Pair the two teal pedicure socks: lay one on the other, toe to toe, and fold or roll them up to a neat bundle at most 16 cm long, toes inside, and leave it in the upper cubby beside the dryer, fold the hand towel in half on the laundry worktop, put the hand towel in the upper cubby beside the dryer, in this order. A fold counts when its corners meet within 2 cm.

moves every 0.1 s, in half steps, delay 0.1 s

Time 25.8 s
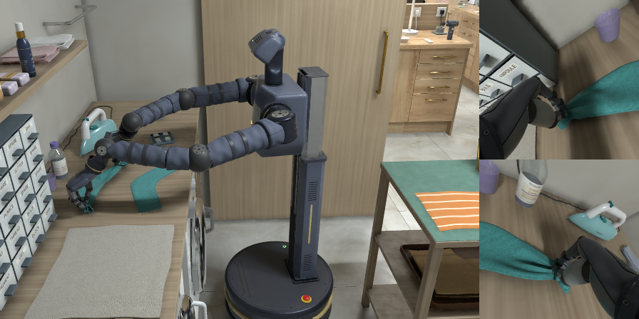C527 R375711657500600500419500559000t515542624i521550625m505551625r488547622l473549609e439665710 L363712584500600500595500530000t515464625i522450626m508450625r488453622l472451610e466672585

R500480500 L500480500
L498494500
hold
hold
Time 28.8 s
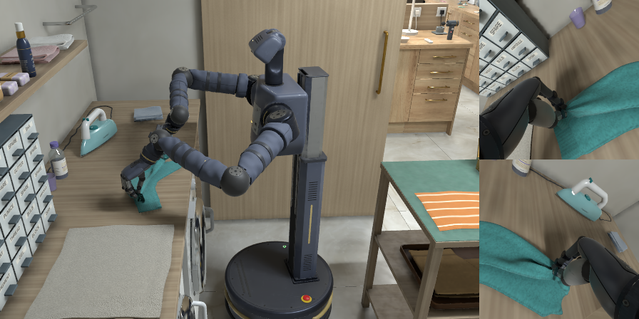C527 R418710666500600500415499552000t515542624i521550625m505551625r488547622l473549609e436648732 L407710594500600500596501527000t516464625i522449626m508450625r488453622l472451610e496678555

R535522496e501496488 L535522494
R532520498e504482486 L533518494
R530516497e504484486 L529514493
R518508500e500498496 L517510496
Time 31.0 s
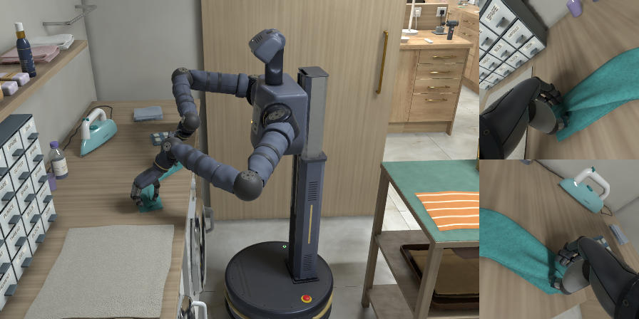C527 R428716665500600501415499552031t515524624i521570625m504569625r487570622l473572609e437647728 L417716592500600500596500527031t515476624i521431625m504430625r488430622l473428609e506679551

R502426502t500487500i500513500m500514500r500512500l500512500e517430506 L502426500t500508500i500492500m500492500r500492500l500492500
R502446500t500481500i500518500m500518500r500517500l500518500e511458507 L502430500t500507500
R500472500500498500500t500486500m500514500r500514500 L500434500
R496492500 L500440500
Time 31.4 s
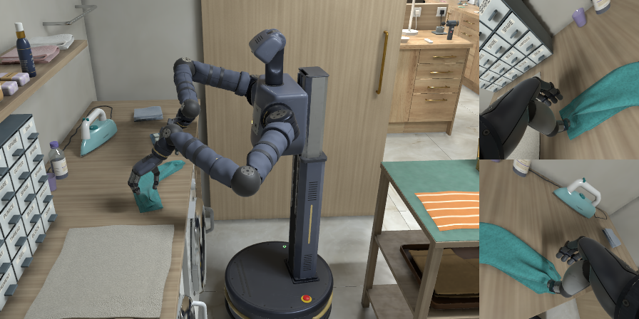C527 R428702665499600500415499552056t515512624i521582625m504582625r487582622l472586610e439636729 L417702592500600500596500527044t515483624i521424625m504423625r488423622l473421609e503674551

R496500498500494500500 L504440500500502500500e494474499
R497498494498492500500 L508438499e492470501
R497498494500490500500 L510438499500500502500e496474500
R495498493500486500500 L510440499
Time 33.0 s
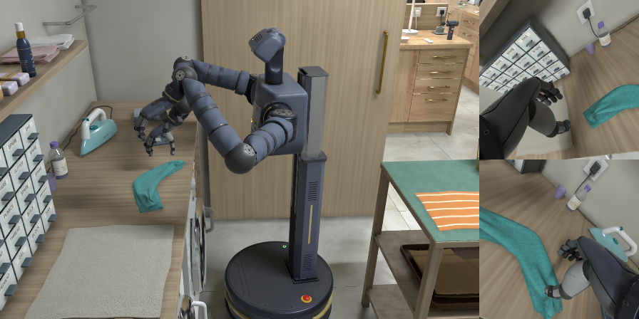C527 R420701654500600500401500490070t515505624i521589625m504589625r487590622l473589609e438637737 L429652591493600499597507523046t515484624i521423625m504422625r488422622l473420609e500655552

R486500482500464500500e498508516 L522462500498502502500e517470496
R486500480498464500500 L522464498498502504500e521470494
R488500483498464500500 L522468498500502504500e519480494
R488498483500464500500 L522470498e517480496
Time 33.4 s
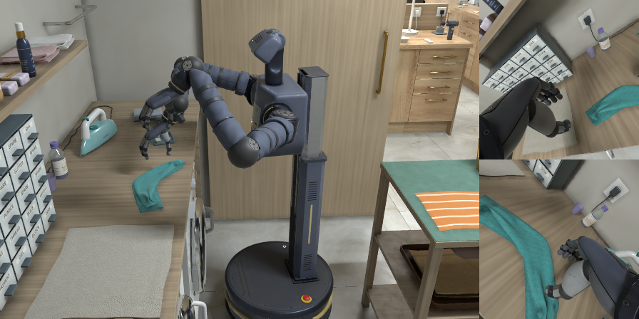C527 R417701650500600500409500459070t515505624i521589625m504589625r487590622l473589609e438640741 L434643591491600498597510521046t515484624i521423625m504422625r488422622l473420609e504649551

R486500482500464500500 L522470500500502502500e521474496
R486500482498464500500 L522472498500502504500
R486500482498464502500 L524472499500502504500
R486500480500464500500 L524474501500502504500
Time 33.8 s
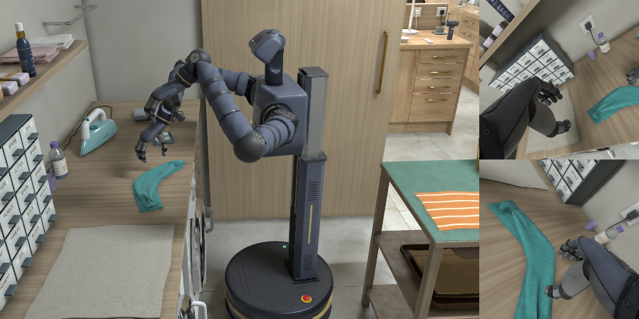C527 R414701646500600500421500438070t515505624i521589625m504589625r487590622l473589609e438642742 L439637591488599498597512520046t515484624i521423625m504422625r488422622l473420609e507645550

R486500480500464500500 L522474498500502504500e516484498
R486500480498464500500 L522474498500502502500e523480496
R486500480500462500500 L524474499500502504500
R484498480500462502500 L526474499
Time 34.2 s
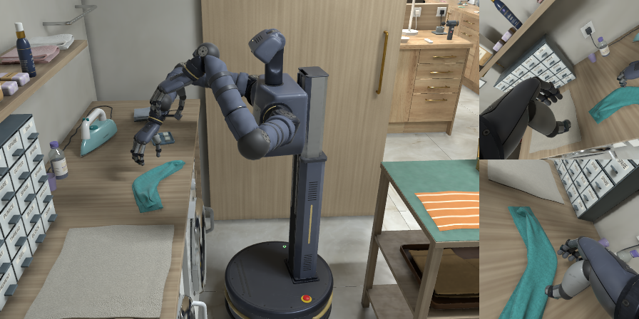C527 R411701642500600500441500419070t515505624i521589625m504589625r487590622l473589609e437646742 L444632591486599498597514518046t515484624i521423625m504422625r488422622l473420609e510642550

R484500478500464502500 L526476499500502504500
R484500478498466500500 L522478498e516488498
R491500487498478500500 L514486500498502502500e514490498
hold
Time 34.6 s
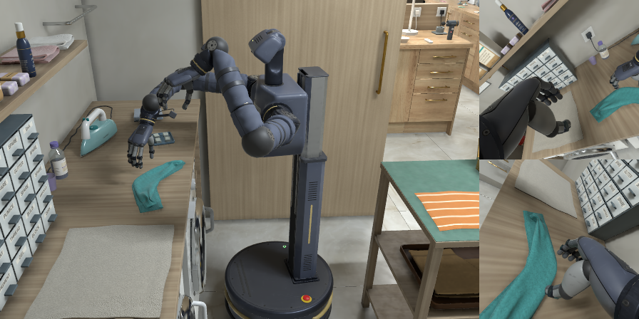C527 R408701637500600500466500406070t515505624i521589625m504589625r487590622l473589609e436652738 L449626590483599498597517517046t515484624i521423625m504422625r488422622l473420609e514640549

hold
L500500500
R500504502
R506526503502502500500
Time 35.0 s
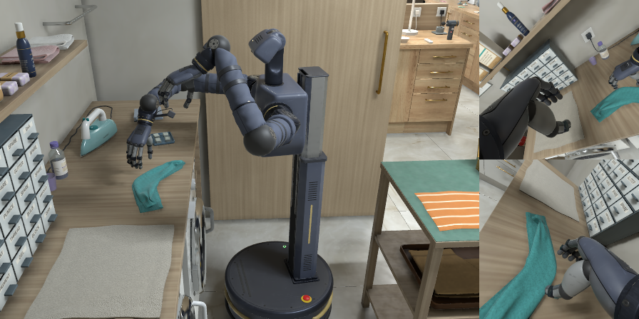C527 R408700637500600499469499405070t515505624i521589625m504589625r487590622l473589609e436652737 L450626590482598497597518516046t515484624i521423625m504422625r488422622l473420609e514639549

R512548503e498512500
R512552501e498516500
R506546501e498516498
R504538502e498516498
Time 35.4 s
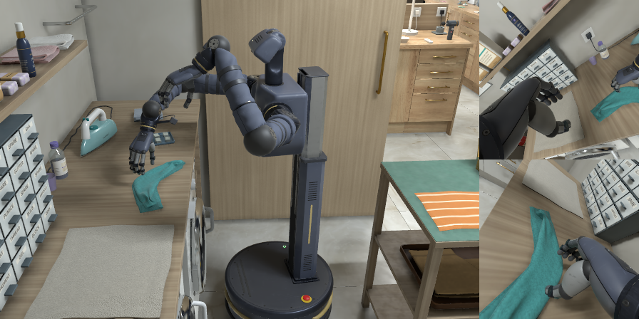C527 R409709637500600500468500405070t515505624i521589625m504589625r487590622l473589609e435655738 L450626590482598497597518516046t515484624i521423625m504422625r488422622l473420609e514639549

R502528500
R500516500
hold
hold
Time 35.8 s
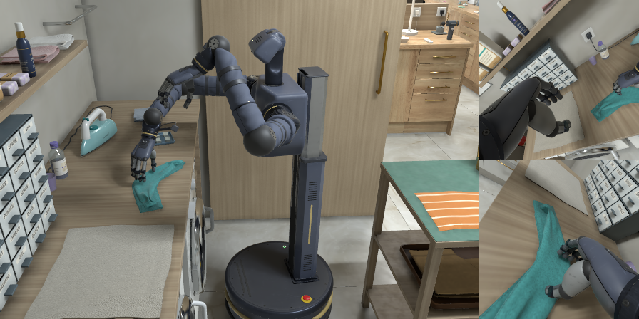C527 R410715637500600500468500405070t515505624i521589625m504589625r487590622l473589609e435658738 L450626590483598497597518516046t515484624i521423625m504422625r488422622l473420609e514639549

R502500502
R500504502
R500510500
R500512500
R500510500
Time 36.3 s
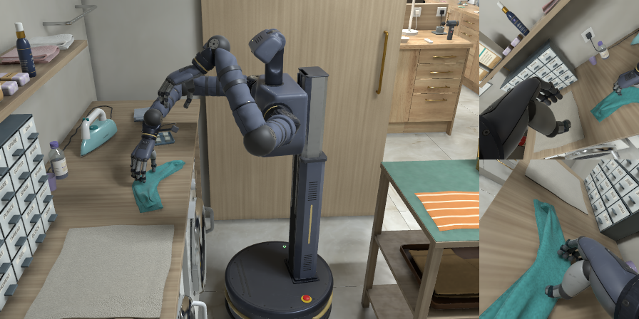C527 R410716637500600500468500405070t515505624i521589625m504589625r487590622l473589609e435658738 L450626590482598497597518516046t515484624i521423625m504422625r488422622l473420609e514639549

R500510500
R500512500
R500512500
R500514500502500498500
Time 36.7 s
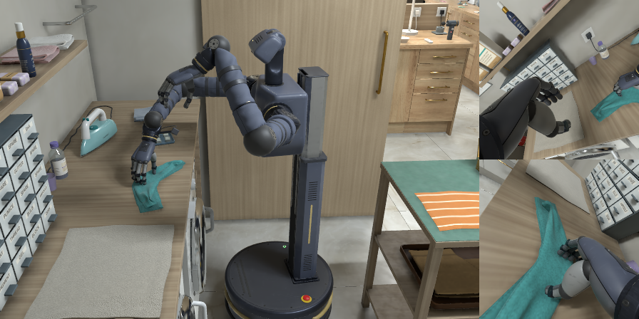C527 R410718637500600500468499405070t515504624i521589625m504589625r487590622l473589609e435660737 L450626590482598497597518516046t515484624i521423625m504422625r488422622l473420609e514639549

R500518502502500498500
R500500500500500500500i501501501
hold
hold
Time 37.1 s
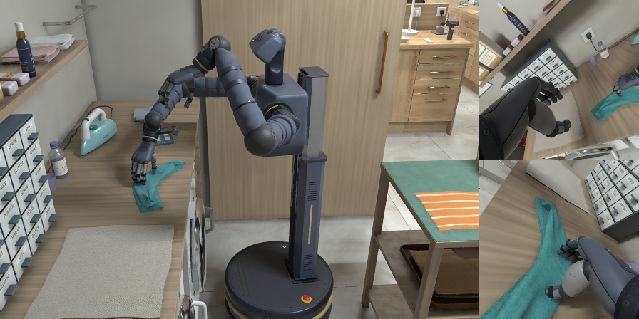C527 R410718637499600500468499405070t515504624i521589625m504589625r487590622l473589609e435660737 L450626590482598497597518516046t515484624i521423625m504422625r488422622l473420609e514639549

hold
hold
hold
R500504502502500498500t500500501
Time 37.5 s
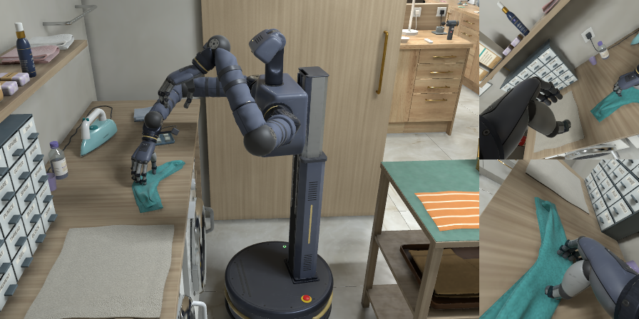C527 R410718637499600500468499405070t515504624i521589626m504589625r487590622l473589609e435660738 L450626590482598497597518516046t515484624i521423625m504422625r488422622l473420609e514639549

hold
R500506500t500505500i500498499m500495500r500496500l500496500
R500508500t500503499l500496500
Ri500496499m500495500r500496500l499498500
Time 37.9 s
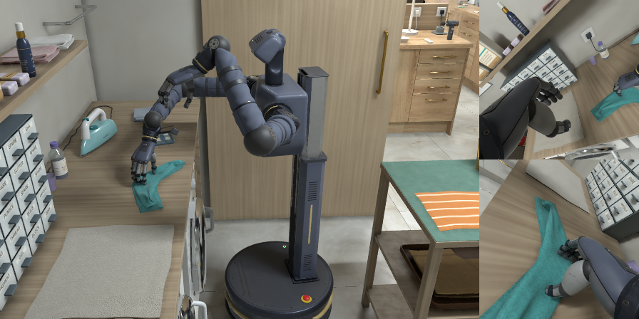C527 R410718637500600500468500405069t515505625i521589626m504589625r487589622l473588610e435660737 L450626590482598497597518516046t515484624i521423625m504422625r488422622l473420609e514639549

Rt500505500i500494500m500495500r500496500l499502499
Rt500506500i500494500m500495500r500495500l499503498
R500508502t500506500i500494500m500495500r500495500l499504498
Rt500506500i500494500m500496500r500495500l499508498
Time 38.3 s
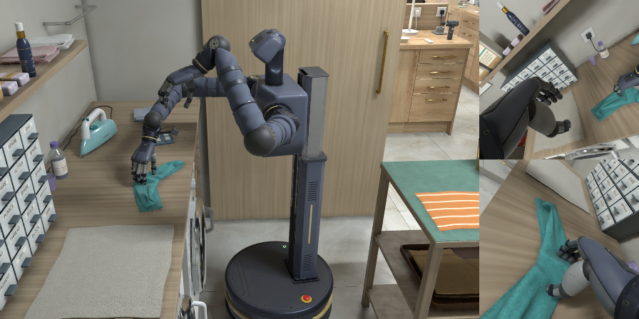C527 R410718637500600500468500405060t515509624i521584625m504583625r487583622l473582611e435660737 L450626590482598497597518516046t515484624i521423625m504422625r488422622l473420609e514639549

Rm500496500r500495500
Rt500505501i500495501m500496501r500495500
Rt500505500m500496500r500494500
Rt500505500i500495500m500496500r500494499
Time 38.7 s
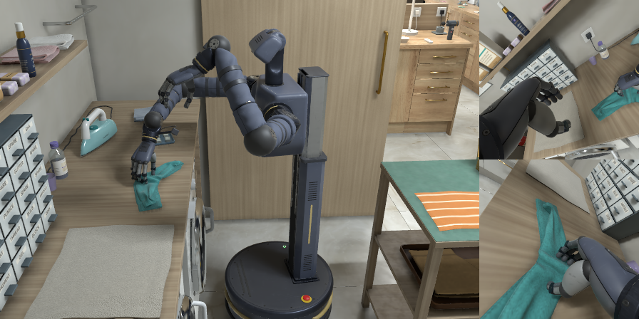C527 R410718637500600500468500405051t515513625i521579626m504578625r487576622l472590609e435660737 L450626590482598497597518516046t515484624i521423625m504422625r488422622l473420609e514639549

Rt500505500i500494500m500496501r500494499
Rt500505500i500494500m500496501r500494500
Ri500494500m500496500
Rt500505500i500494500m500495500r500495500
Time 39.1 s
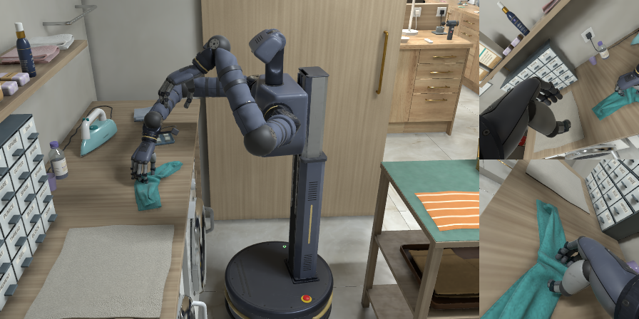C527 R410718637500600500468500405041t515517625i521574626m504573625r487568622l472590609e435660737 L450626590482598497597518516046t515484624i521423625m504422625r488422622l473420609e514639549

Ri500493500m500495500r500494500
Rt500505500i500493500m500495501r500495500
Rt500505500i500493499m500495500r500495500
Rt500506500i500492499m500495500r500494500
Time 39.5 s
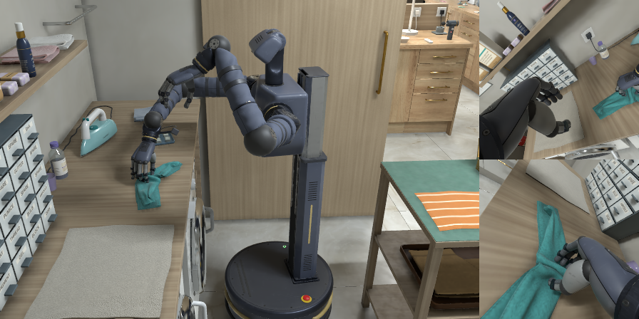C527 R410718637500600500468500405033t515520625i521568626m504568625r487563622l472590609e435660737 L450626590482598497597518516046t515484624i521423625m504422625r488422622l473420609e514639549

Rt500506500m500495500r500494500
Rt500506500i500495500m500495500r500494500
Rt500507499i500495500m500495500r500494500
Rt501507499i500495500m500495500r500494499
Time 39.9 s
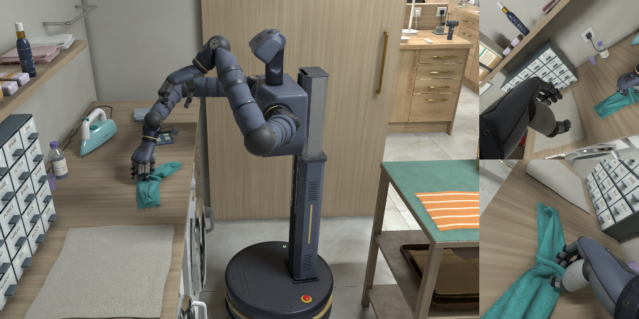C527 R410718637500600500468500405022t514524625i521561625m504561625r487556622l472590609e435660737 L450626590482598497597518516046t515484624i521423625m504422625r488422622l473420609e514639549

Rt501507499i500494499m500496500r500494499
Ri500494500m500496500r500494500
Rt500505500i500494500m500496500r500496500
Rt500505500i500494500m500496501
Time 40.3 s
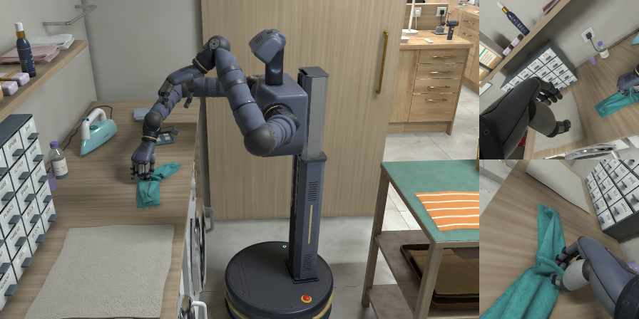C527 R410718637500600500468500405012t515529625i521556626m504555625r487549622l472590609e435660737 L450626590482598497597518516046t515484624i521423625m504422625r488422622l473420609e514639549

Rt500502499i500492498m500495500
Rm500494500
R500510504t501506499i499496499m500498499
Rt502523494i498490496m500496497
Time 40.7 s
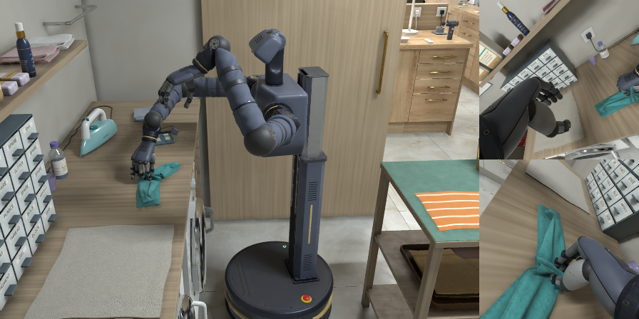C527 R410718637500600500468500405008t514527625i522550626m504550626r487547622l472590609e435660737 L450626590482598497597518516046t515484624i521423625m504422625r488422622l473420609e514639549

Rt504537485i498482491m500493495l501499500
Rt506545478i498477488m501489494
Rl500498500
R498510502l500498501
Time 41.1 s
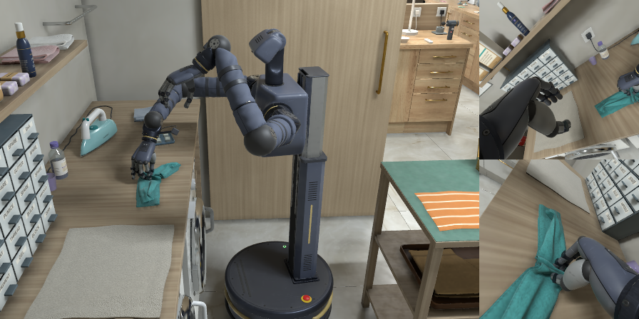C527 R410718637500600500468500405005t514531624i520550625m505551625r487548622l473589609e435660737 L450626590482598497597518516046t515484624i521423625m504422625r488422622l473420609e514639549

Rl500497501
Rl500498500
Rl501500500
Ri497476488l500501500
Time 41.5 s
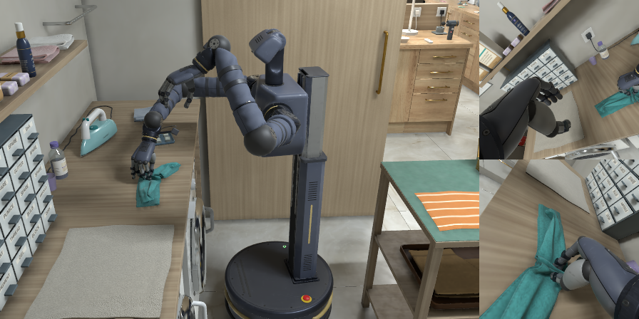C527 R410718637500600500468500405004t515531625i521550626m509551625r487548622l472585610e435660737 L450626590482598497597518516046t515484624i521423625m504422625r488422622l473420609e514639549

hold
R498500500m496488494l500501500
R500492500t506543478l500501500
R500480502i496476487m499486493
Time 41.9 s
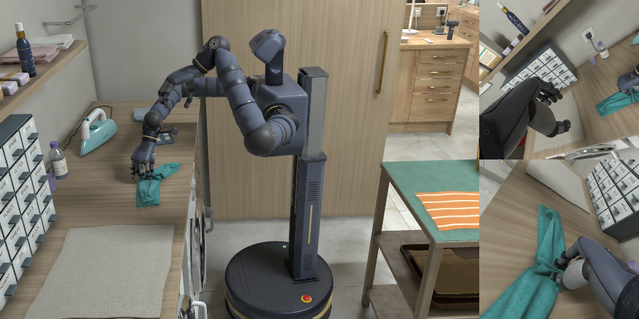C527 R410718637500600501468501405004t514532624i522550625m503551626r487548622l472588610e435660737 L450626590482598497597518516046t515484624i521423625m504422625r488422622l473420609e514639549

R500464502t507544477i496475487
R502456500l501500500
R502452500
R500454500m499485492
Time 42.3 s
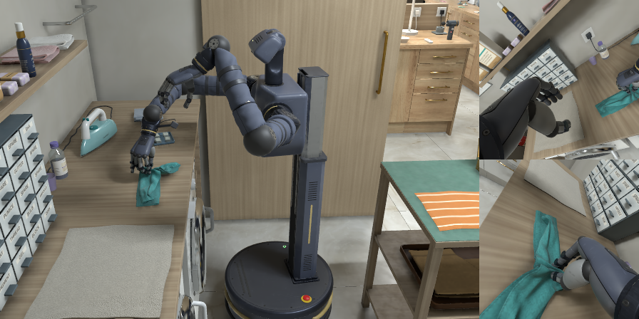C527 R410709637500600500468500405003t514532624i522550626m506552626r487547622l472588610e435656738 L450626590482598497597518516046t515484624i521423625m504422625r488422622l473420609e514639549

R498466500
Rm499485492
hold
hold
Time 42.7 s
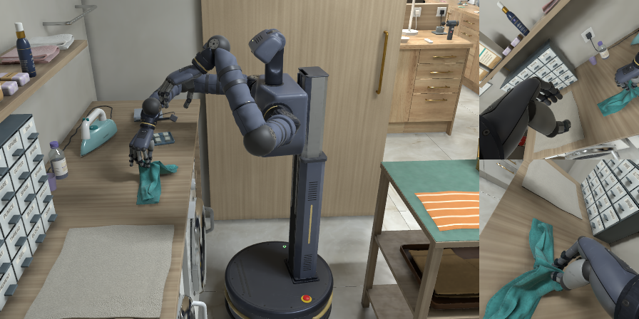C527 R410704637500600500468500405003t514532624i522550626m505551626r487547622l472588610e435654738 L450626590482598497597518516046t515484624i521423625m504422625r488422622l473420609e514639549

hold
hold
R503464494500496500500e502482496
R503430488500492500500e504468486
R502418482500488500500e505464476
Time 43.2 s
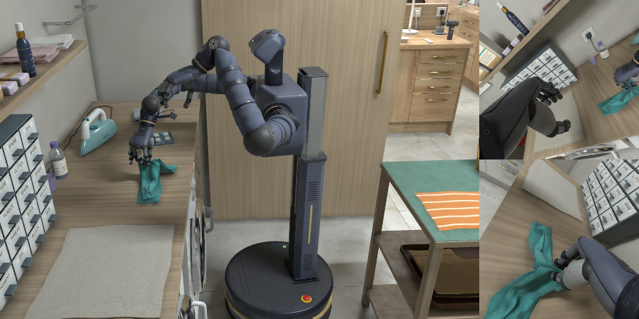C527 R410699636500600500470500405003t514532624i522550626m504551626r487547622l472588610e436653737 L449626590483598497597518516046t515484624i521423625m504422625r488422622l473420609e514639549

R502422478500486500500e505470470
R503424472498486500500e506474466
R503428470498484500500e507476458
R504428460496480500500e510480449
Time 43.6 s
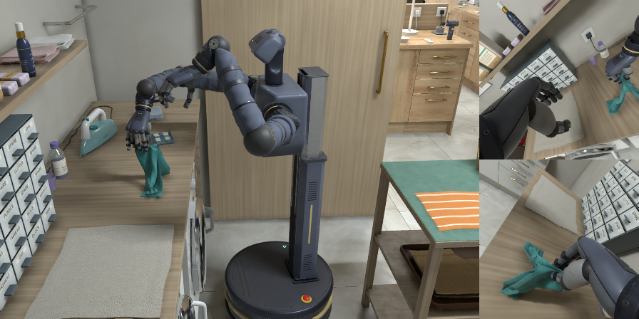C527 R410681630500600500482500402003t515532625i522550626m504551626r487547622l472588610e437644729 L450626590483598497597518516046t515484624i521423625m504422625r488422622l473420609e514639549

R507426451494474501500e513482437
R509426441490470501500e518482428
R507430438486470500500e522482424
R506444448486476500500
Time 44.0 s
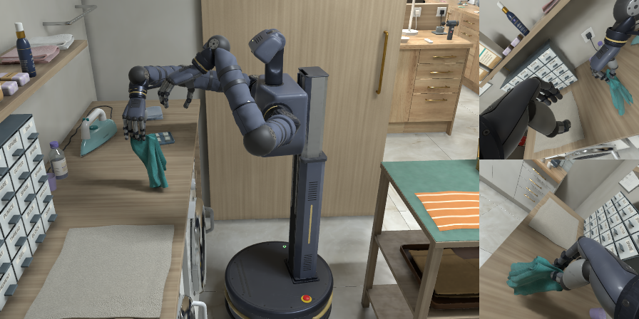C527 R412666619501600494500494400003t515533625i522550626m504551626r487547622l472588610e440641718 L450626590482598497597518516046t515484624i521423625m504422625r488422622l473420609e514639549

R504466466486484500500
R499504494488492501500
R496536518492498499500
R494556534494500499500
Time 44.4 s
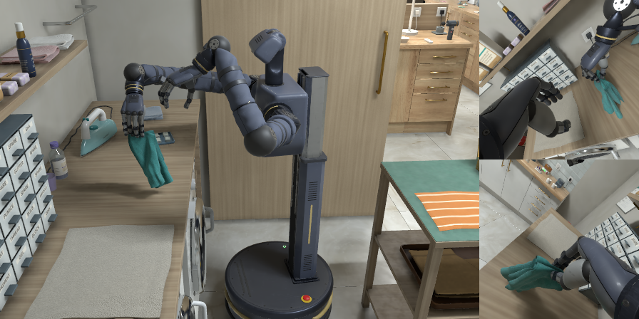C527 R412663614501599485511485402003t516533624i522551626m504551627r487547622l472588610e442641710 L450626590482598497597518516046t515484624i521423625m504422625r488422622l473420609e514639549

R496562540492500499500
R497560544490500499500e478544572
R497556546490500499500
R495552550488500499500
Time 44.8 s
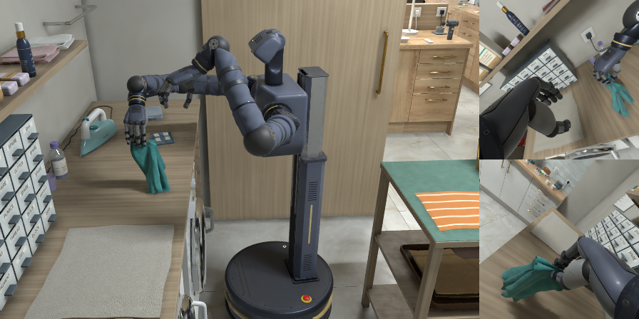C527 R411676622502598479511479403003t516533624i522551626m504552627r487547622l472588610e437651724 L449626590483598497597518516046t515484624i521423625m504422625r488422622l473420609e514639549

R494552554488500497500
R494550556488498497500
R494548554488498499500
R494548554490500499500e507546561
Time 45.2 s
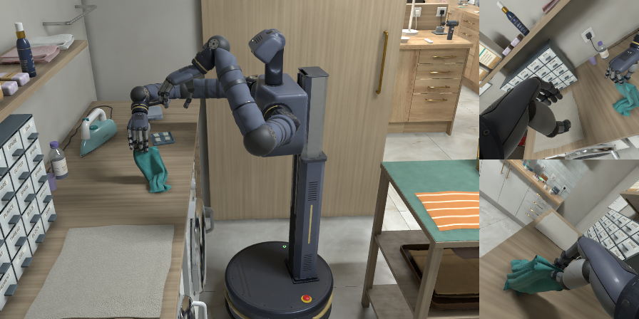C527 R410688635503595469511469406003t516534624i522551626m504552627r487547622l472588610e435665743 L449626590483598497597518516046t515484624i521423625m504422625r488422622l473420609e514639549

R494550556490500499500e511542562
R494550556490500499500
R494548558490500499500
R494544558490500499500
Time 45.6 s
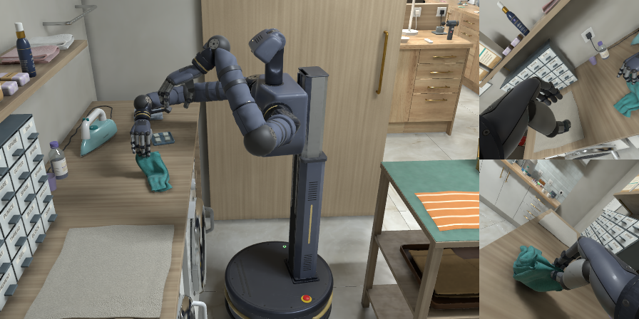C527 R409697645504593463510463408003t516534624i522551626m504552627r487547622l472588610e437672753 L450626590482598497597518516046t515484624i521423625m504422625r488422622l473420609e514639549

R494540556492500497500
R494534552492500497500
R496532552492498499500
R496530552494498499500e522522539
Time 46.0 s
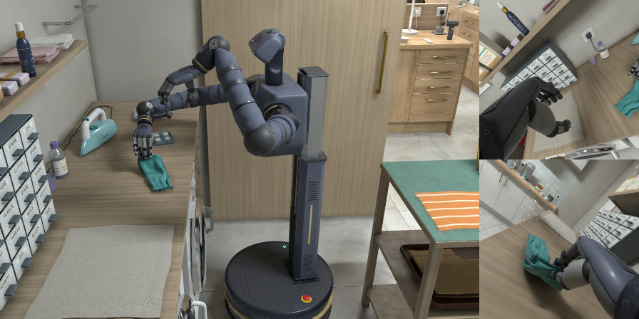C527 R407706657505590457510456411003t516534624i522551626m504552627r487547622l472588610e442682763 L450626590483598497597518516046t515484624i521423625m504422625r488422622l473420609e514639549

R495528550494500499500t505542478e520516536
R495526548494500499500
R495524546494500499500
R495520546
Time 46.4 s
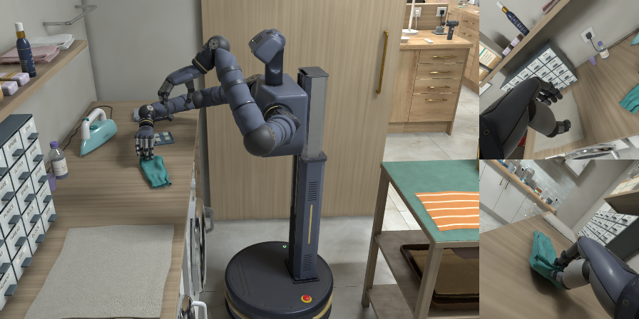C527 R406712668505588452510452413003t516534624i522552626m504552627r487547622l472588610e447687771 L450626590483598497597518516046t515484624i521423625m504422625r488422622l473420609e514640549

R495516544496500498500
R497508526
R499504508
hold
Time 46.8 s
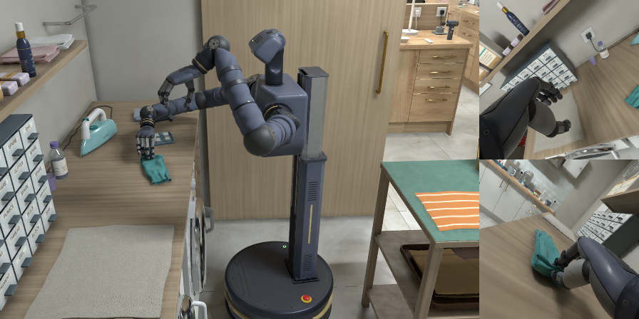C527 R406714675506587450509450414003t516534624i522552626m504552627r487547622l472588610e451690776 L450626590482598497597518516046t515484624i521423625m504422625r488422622l473420609e514639549

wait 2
Rt505541478
Rt503530486i497483492m500493494r500505500l500498500
Rt500507497i499505500m500508498r499513501l500492501
Rt499489500i498517499m500514499r499523501l501487500
